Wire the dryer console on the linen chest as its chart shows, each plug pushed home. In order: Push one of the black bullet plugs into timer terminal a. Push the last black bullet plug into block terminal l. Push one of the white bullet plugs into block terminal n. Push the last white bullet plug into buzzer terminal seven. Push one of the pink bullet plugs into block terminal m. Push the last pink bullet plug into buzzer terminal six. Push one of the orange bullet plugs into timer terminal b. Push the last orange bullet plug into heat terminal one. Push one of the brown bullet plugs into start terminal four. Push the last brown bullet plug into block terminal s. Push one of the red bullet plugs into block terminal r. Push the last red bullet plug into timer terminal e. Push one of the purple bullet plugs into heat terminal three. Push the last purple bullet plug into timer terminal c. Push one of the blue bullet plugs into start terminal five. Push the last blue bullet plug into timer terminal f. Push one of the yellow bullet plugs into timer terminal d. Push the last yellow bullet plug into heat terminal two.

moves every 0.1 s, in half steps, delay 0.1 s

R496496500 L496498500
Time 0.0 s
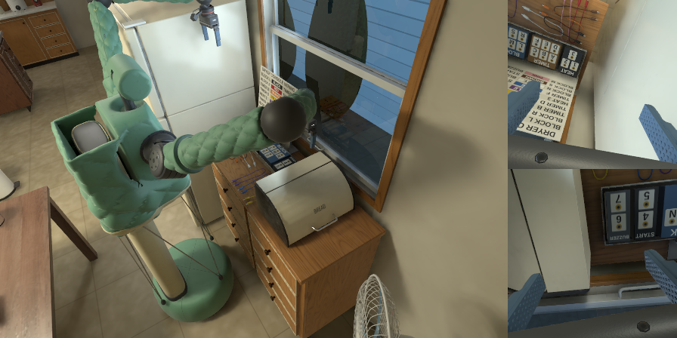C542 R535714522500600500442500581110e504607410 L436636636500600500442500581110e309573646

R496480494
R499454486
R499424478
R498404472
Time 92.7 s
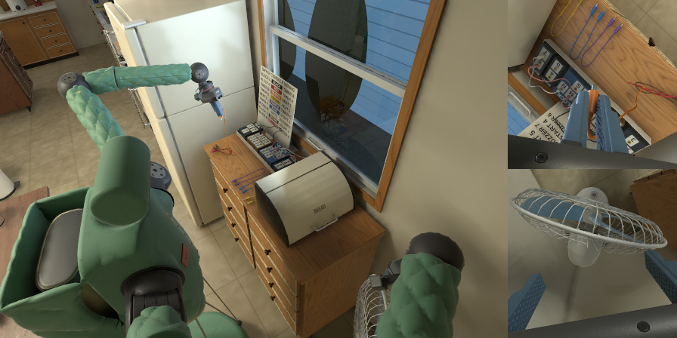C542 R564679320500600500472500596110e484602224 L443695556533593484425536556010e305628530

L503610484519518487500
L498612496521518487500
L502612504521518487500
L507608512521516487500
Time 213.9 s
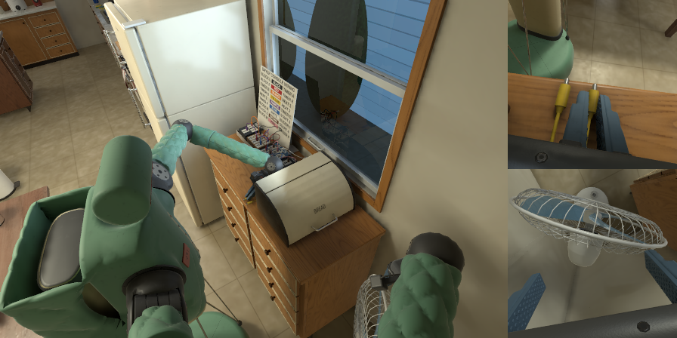C542 R564679320500600500472500596110e483603224 L464781502435571473461500592010e386715565

L493456510501502492500
L480446533503504482500
L464452556504506474500
L451458581504508466500
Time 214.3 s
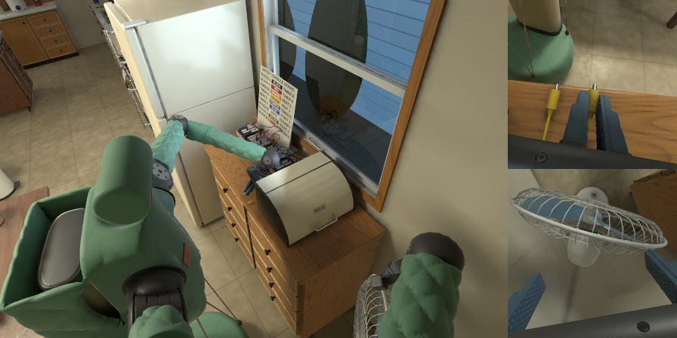C542 R564679320500600500472500596110e483603224 L461774506440576475463502593010e382709566

L444470591504510464500
L442478597506510462500
L446482597506508462500
L446482595506508464500
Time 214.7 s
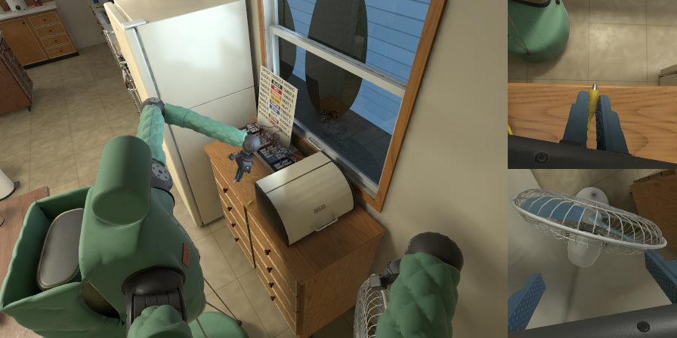C542 R564679320500600500472500596110e483603224 L452769523458589480470507595010e359682567

L446482595506508464500e408378462
L444482595506510462500e411386454
L446482595506510462500e417400449
L448480599506510462500
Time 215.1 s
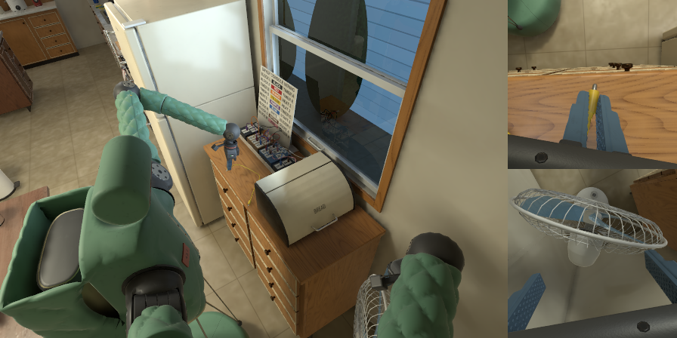C542 R564679320500600500472500596110e484603224 L440765545484598486480510597010e339655559

L458482600504508462500
L481478607506508460500
L509482607506510462500
L540484603506510462500
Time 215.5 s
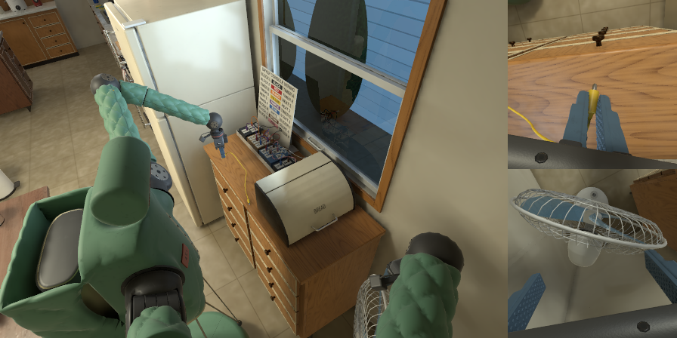C542 R564679320500600500472500596110e484603224 L434762567510599490489511599010e325640549

L562484594506510460500
L579484589506510460500
L581486581506508460500
L585484581506508460500
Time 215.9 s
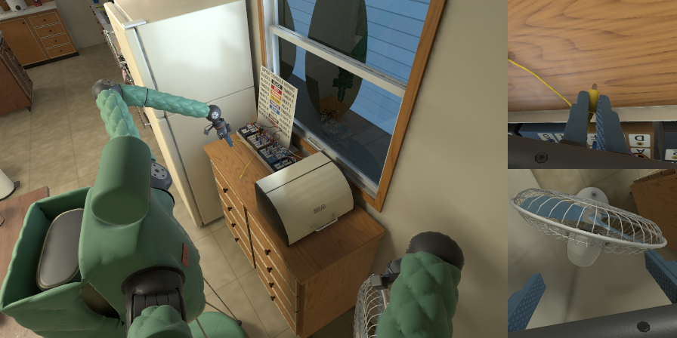C542 R564679320500600500472500596110e484603224 L444760585533594492498509600010e323647550

L585484579506510460500
L585486579506510460500
L582492573506508462500
L572502567506508466500
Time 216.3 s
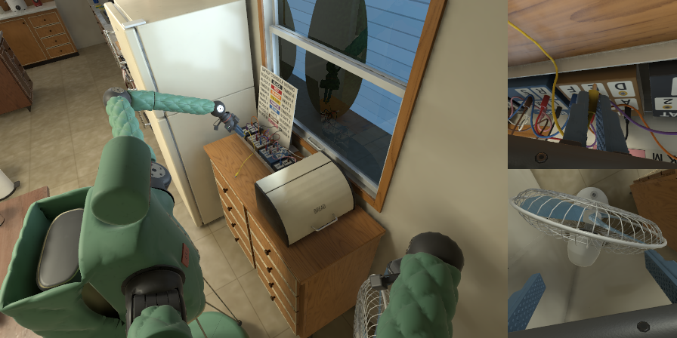C542 R564679320500600500472500596110e484603224 L464757604559580492507504600010e327659555

L557512550504506474500
L534520528503504484500
L516524507
L502516498
